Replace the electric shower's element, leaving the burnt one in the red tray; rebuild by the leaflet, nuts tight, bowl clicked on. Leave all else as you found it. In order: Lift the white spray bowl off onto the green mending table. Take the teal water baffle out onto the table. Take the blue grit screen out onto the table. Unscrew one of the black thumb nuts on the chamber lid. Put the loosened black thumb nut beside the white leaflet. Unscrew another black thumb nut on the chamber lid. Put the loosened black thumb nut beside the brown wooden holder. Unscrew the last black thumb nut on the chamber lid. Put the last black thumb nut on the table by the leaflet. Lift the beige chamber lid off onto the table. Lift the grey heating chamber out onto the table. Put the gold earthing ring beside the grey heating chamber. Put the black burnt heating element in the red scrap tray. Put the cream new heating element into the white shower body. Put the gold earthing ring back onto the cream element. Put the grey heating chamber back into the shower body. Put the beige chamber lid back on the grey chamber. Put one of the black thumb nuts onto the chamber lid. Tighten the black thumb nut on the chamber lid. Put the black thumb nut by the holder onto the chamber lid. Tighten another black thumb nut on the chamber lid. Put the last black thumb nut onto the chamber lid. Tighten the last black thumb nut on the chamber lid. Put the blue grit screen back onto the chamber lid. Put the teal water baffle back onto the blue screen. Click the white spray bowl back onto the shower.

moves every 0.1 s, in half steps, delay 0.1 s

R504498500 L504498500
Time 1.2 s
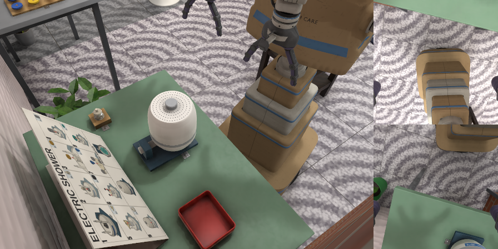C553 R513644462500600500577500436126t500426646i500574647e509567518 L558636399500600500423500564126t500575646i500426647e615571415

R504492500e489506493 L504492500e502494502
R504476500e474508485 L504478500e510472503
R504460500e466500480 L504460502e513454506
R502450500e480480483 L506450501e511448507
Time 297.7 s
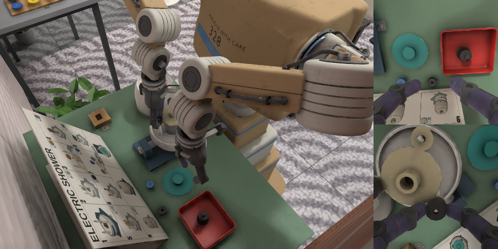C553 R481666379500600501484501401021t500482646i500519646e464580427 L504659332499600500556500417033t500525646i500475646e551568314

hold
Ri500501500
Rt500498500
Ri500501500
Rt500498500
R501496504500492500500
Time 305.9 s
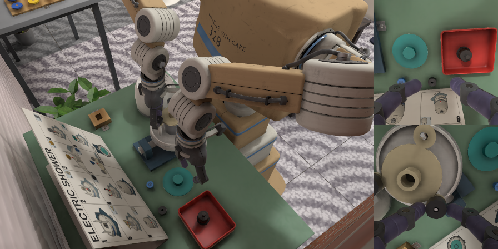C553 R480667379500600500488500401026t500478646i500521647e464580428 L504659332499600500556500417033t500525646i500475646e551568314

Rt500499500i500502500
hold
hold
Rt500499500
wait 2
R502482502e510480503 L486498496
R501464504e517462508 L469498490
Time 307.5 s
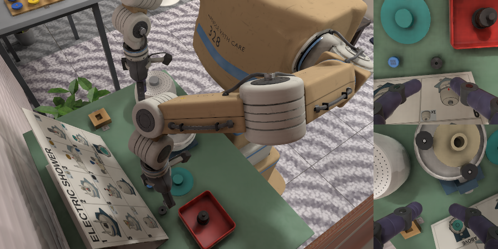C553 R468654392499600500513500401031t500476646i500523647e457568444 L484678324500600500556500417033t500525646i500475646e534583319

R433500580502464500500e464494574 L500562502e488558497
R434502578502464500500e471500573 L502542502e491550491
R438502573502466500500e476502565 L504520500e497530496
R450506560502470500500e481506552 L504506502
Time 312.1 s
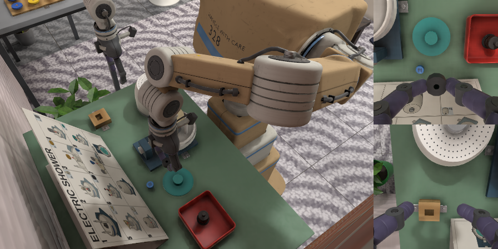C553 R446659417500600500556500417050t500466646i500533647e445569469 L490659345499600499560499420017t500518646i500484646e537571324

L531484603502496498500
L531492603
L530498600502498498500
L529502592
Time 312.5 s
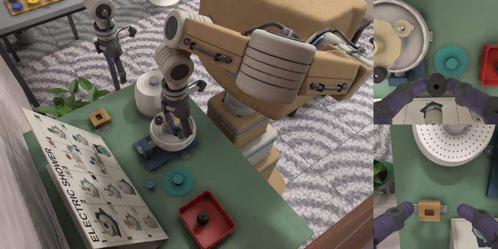C553 R446659417500600500556500417050t500466646i500533647e445569468 L496657367499600499562500421017t500518646i500484646e532569333

L525508578502498500500
L516520548
L508528519502498500500
L504518502e493510505
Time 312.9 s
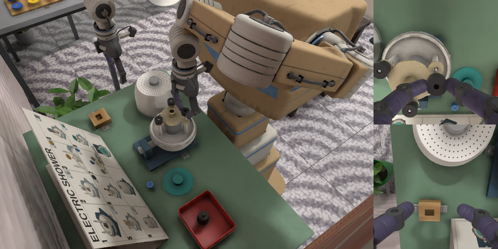C553 R446659417500600500556500417050t500466646i500533647e445569468 L500659380500600499563500422017t500518646i500484646e528571338

hold
L504498500500500500500
hold
hold
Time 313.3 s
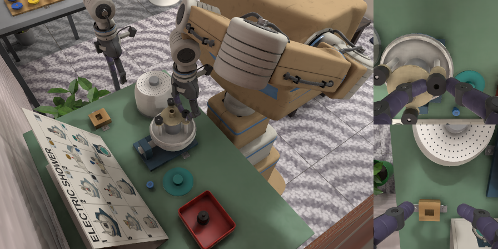C553 R446659417500600500556500417050t500466646i500533647e445569469 L500662381500600500563500423017t500518646i500484646e527572339

L502504496
L503510494
L502510496
L502508498
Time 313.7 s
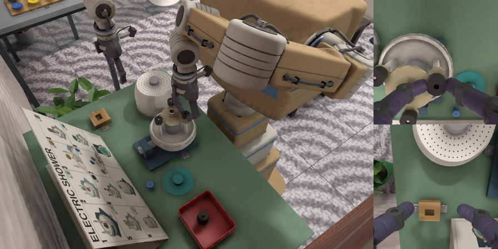C553 R446659417500600500556500417050t500466646i500533647e445569469 L500663380500600500563500423017t500518646i500484646e527573338

L504504500
hold
hold
hold
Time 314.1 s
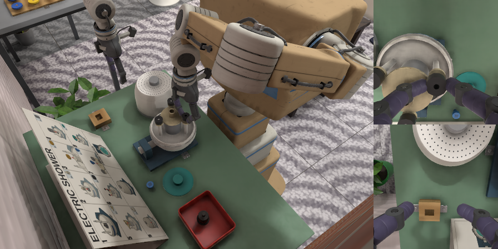C553 R446659417500600500556500417050t500466646i500533647e445569469 L500664380500600500563500423017t500518646i500484646e526574338

L502504500
L502510500
L502508498
hold
hold
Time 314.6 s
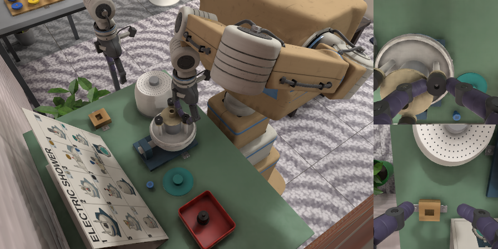C553 R446659417500600500556500417050t500466646i500533647e445569469 L500666380500600500563500423017t500518646i500484646e526575338

L502500500500546500500
L502500500500594500500
L504500500500614500500e505484507
L504500500500614500500
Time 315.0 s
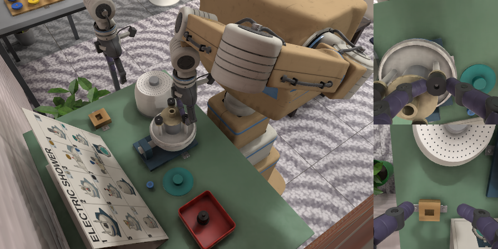C553 R446659417500600500556500417050t500466646i500533647e445569468 L500666381500600500524500403017t500518646i500484646e526573339

L502500500500614500500
L502500498500614500500e507484509
L502500498500616500500
L502500498500616500500
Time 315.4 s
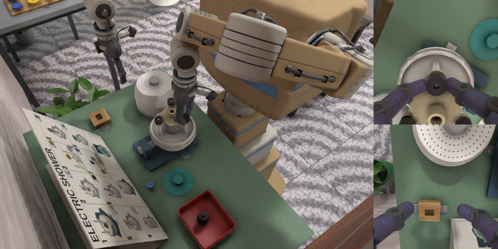C553 R446659417500600500556500417050t500466646i500533647e445569469 L500666381500600500444500417017t500518646i500484646e528569341

L502500498500616500500
L502500498500614500500e506482513
L502500498500614500500
L502500498500616500500
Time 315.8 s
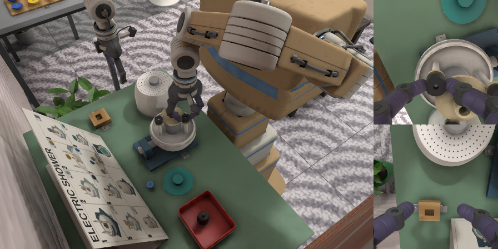C553 R446659417500600500556500417050t500466646i500533647e445569468 L500666381500600500403500477017t500518645i500484646e529567343

L502500498502616500500
L502500498502614500500e506484515
L502500498500614500500
L502500498500616502500
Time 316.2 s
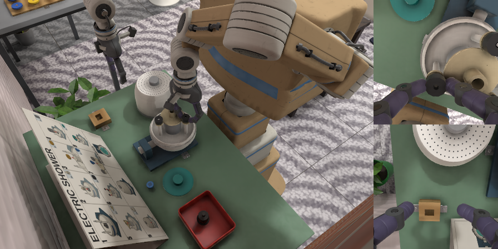C553 R446659417500600500556500417050t500466646i500533647e445569468 L500666380501600500419500558017t500518645i500484646e530563346

L500500498502614500500
L500500498502616500500
L502500500500616500500e506486519
L502500500500616502500
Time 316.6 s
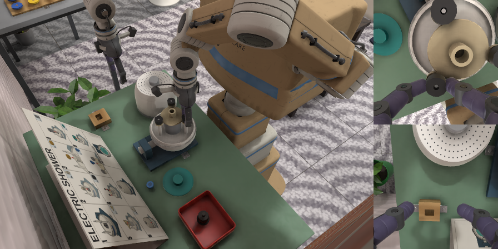C553 R446659417500600500556500417050t500466646i500533647e445569468 L500666380501600500490500599017t500518646i500484646e531561349

L500500500502616500500
L500500500502614500500e500500502
L500500500500616500500
L502500500500610500500
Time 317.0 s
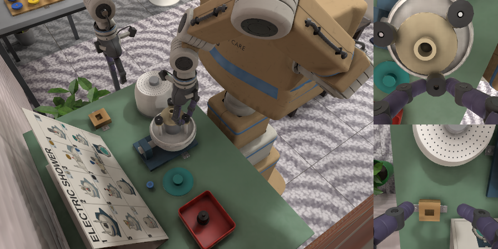C553 R446659417500600500556500417050t500466646i500533647e445569468 L500666380500600500575500566017t500518646i500484646e533558352

L502500500500570500500
hold
hold
hold
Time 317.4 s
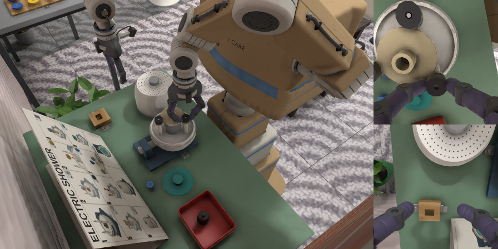C553 R446659417500600500556500417050t500466646i500533647e445569468 L500666380500600500595500530019t500519646i500484646e533557354

Lt500494498i500510497
Lt500501500i500501500
Lt500502500i500498500
Lt500504500i500496500
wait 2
Lt500499500i500498500
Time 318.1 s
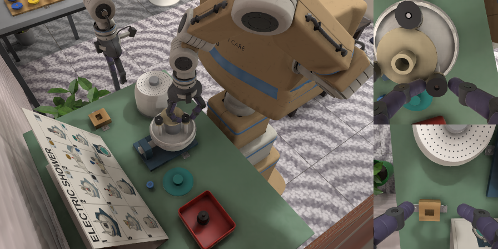C553 R446659417500600500556500417050t500466646i500533647e445569469 L500667380500600500595500530026t500522646i500480646e533557354

Lt500499500i500498500
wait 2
L502496500500476500500
L502492500500430500500
L504490500500398502500t500501500i500499500
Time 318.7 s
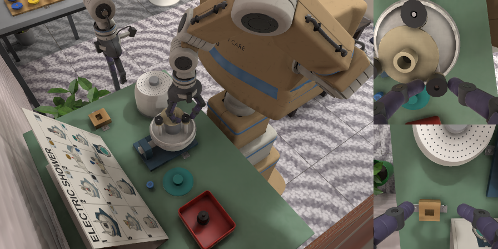C553 R446659417500600500556500417050t500466646i500533647e445569469 L500666380501600500586500551026t500522646i500479646e533558352

L504494500500386502500
L502496500500386500500i500498500
L502498500500386500500e494514485
L504498499498384500500
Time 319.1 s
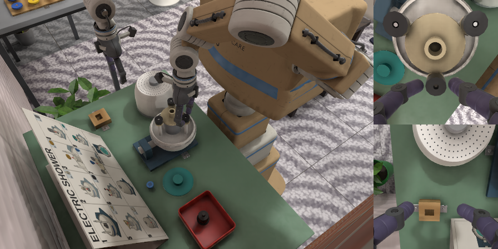C553 R446659417500600500556500417050t500466646i500533647e445569468 L500665380500600500530500595029t500523646i500478646e532560349

L504498499498384500500
L502498500500384502500
L502498500500386502500
L504498500500386500500e493514489
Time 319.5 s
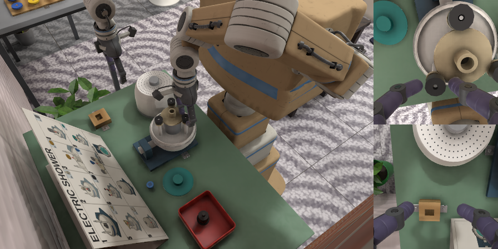C553 R446659417500600500556500417050t500466646i500533647e445569469 L500666380500600500448500585029t500523646i500477646e531563345

L502498500498384500500
L504498500498386500500
L502498500500388500500t500502501i500500501
L502498500500384500500
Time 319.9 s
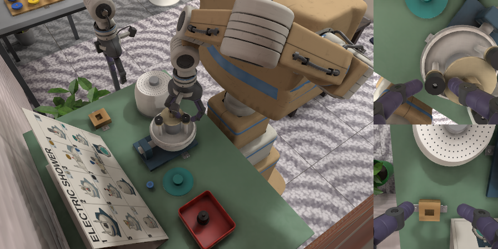C553 R446659417500600500556500417050t500466646i500533647e445569469 L500665380500600500401500516029t500523646i500477646e529566343

L504498500500388500500e495512491
L504498500500386500500
L504496499500388500500
L502498498500386500500
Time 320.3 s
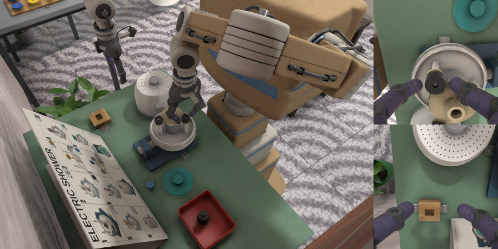C553 R446659417500600500556500417050t500466646i500533647e445569469 L500665381500600500422500437031t500524646i500477647e528570340

L502498500498386500500
L504498500498384500500e492514497
L504498500500386500500
L502500500500388500500
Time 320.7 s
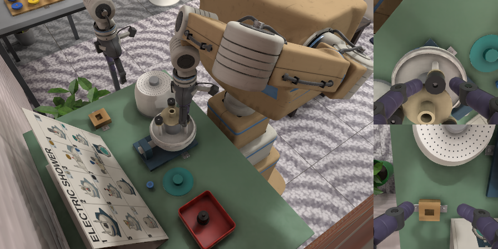C553 R446659417500600500556500417050t500466646i500533647e445569469 L500665380500600500497500400031t500524646i500477647e526573339

L502504500500386500500
L504504500500414500500
L504500500500458500500
hold
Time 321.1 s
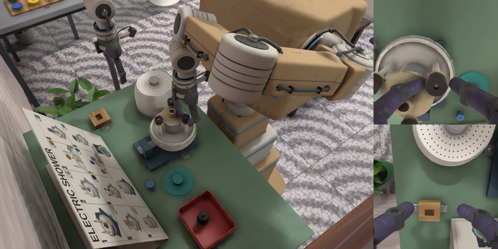C553 R446659417500600500556500417050t500466646i500533647e445569469 L500666380501600500563500422031t500524646i500477647e525578337

hold
Lt500494500i500506500
hold
Lt500494500i500506500
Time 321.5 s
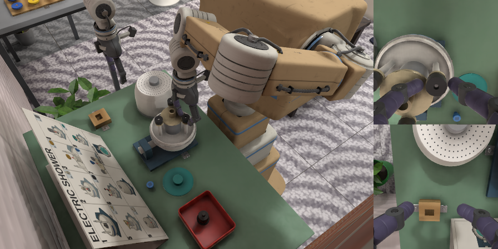C553 R446659417500600500556500417050t500466646i500533647e445569469 L500666380501600500563500422025t500521647i500479647e525578337

Lt500498499i500502499
Lt500494498i500509497
Lt500489495i500516493
Lt500486494i500520492
hold
Lt500486495
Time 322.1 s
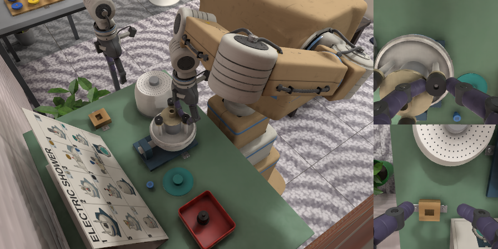C553 R446659417500600500556500417050t500466646i500533647e445569469 L500666380501600500563500422019t500518646i500483646e525578337

hold
L502498500500506500500e502494502
L502498500500546500500t500489496i500516494e503488504
L502498500500588502500t500493498i500510497
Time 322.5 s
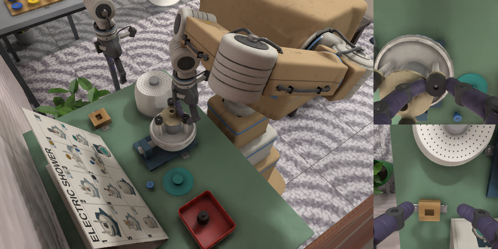C553 R446659417500600500556500417050t500466646i500533647e445569469 L500666380501600500558500419018t500518646i500483646e525577337

L502498500500610500500t500492497i500511496
L502498498500614500500t500490496i500513495
L502498498500616500500t500489496i500515494e507482507
L502498500500614500500t500488495i500517493
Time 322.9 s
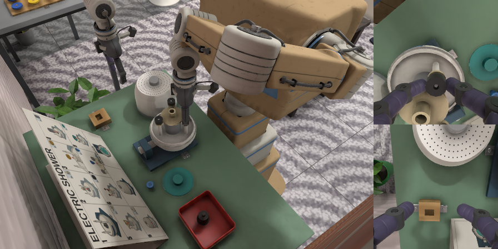C553 R446659417500600500556500417050t500466646i500533647e445569469 L500666380500600500492500400019t500518646i500483646e526575338

L502498500500616500500t500487495i500519492
L502498498502612500500
L502498498502614500500e507482509
L502498500500616500500i500520492
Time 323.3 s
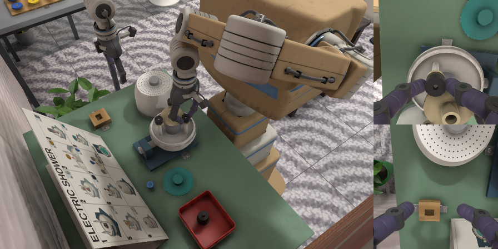C553 R446659417500600500556500417050t500466646i500533647e445569468 L500667380501600500414501448018t500517646i500482646e527570341

L502496500500616502500
L502498498502614500500
L502498498502614500500
L502498498500612500500e508482515
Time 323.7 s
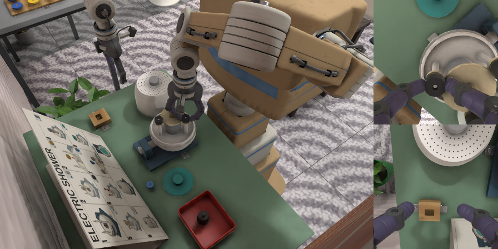C553 R446659417500600500556500417050t500466646i500533647e445569468 L500667380501600500405501531018t500517646i500482646e529567343

L502498500500612502500
L502498498500614502500
L502498498500614500500
L502498498500614500500
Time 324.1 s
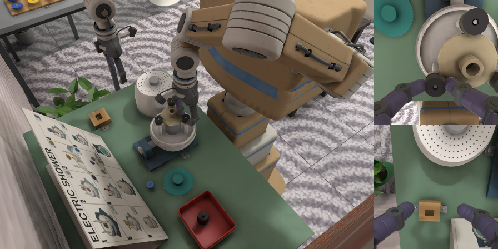C553 R446659417500600500556500417050t500466646i500533647e445569469 L500667380500600500460500592018t500517646i500483646e530563346

L502498498502614500500e506484517
L502498498502612500500
L502498500500612500500
L500498500500616500500
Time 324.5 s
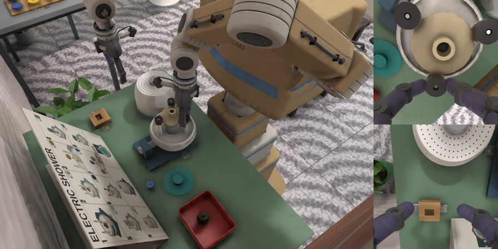C553 R446659417500600500556500417050t500466646i500533647e445569468 L500667380500600500532500595018t500518646i500483646e531560349

L500498500502616500500
L502498500502606500500
L502498500500568500500
hold
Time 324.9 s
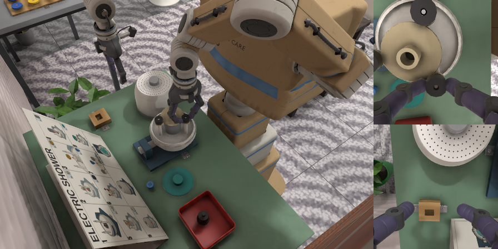C553 R446659417500600500556500417050t500466646i500533647e445569468 L500667380500600500592500540018t500518646i500483646e533558352

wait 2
Lt500493498i500510497
Lt500501500i500501500
Lt500502500i500498500
Lt500504500i500496500
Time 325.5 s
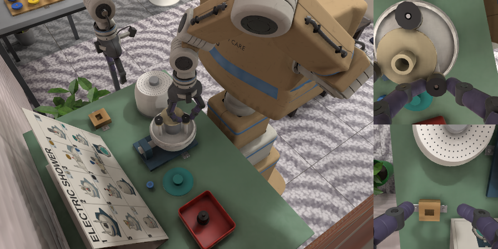C553 R446659417500600500556500417050t500466646i500533647e445569468 L500667380500600500595500530021t500520646i500483647e533558353

Li500496500
hold
Li500497500
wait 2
Li500498500
L502496498500476500500e502500498
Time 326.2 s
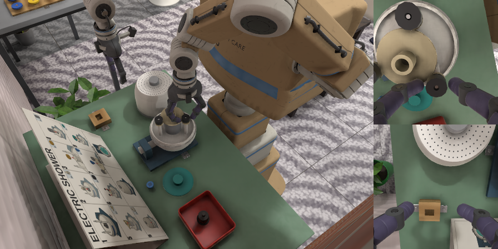C553 R446659417500600500556500417050t500466646i500533647e445569468 L500667380500600500595500530028t500523646i500478646e533558353

L502492500500430500500
L504490500500398502500
L504494499500388502500
L502498498500386500500
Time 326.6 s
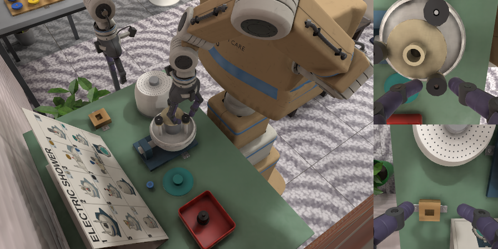C553 R446659417500600500556500417050t500466646i500533647e445569469 L500666380500600500566500575030t500523646i500477646e532559350

L502498500500386500500e492512487
L504498500500386500500
L504496500498386500500
L502498500498386500500
